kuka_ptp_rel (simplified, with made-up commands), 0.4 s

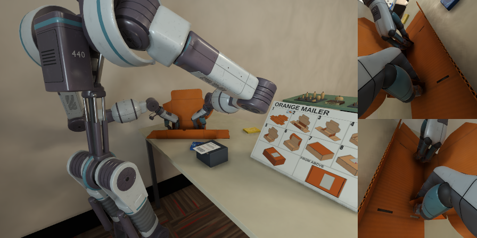R joints 54 38 -70 88 77 -46 -59, 663 -81 28, 29 -2 -96, 0 100 -2, 0, tips 18 48 153, 25 67 154, 7 64 152. L joints 24 34 -40 107 32 -54 -26, 595 106 23, 32 17 -93, -47 88 0, 0, tips 20 -46 152, 26 -63 152, 6 -63 154. Torso joints 569. Base. Camera -433 -581 481, 82 50 -29, 50 -86 -9

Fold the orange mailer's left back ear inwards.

R: PTP_REL {A1 -0.31, A2 2.01, A3 0.84, A4 0.67, A5 1.76, A6 -0.29, A7 -1.97}
R: SET_thumb({thumb_x -1.7, thumb_y -7.1, thumb_z 4.0})
R: SET_index({index_x 0.3, index_y 4.4, index_z 2.0})
R: SET_middle({middle_x -0.3, middle_y 2.0, middle_z 1.5})
L: PTP_REL {A1 0.01, A2 0.04, A3 0.03, A4 0.18, A5 -0.08, A6 -0.07, A7 0.07}
L: GRIP(0.5)
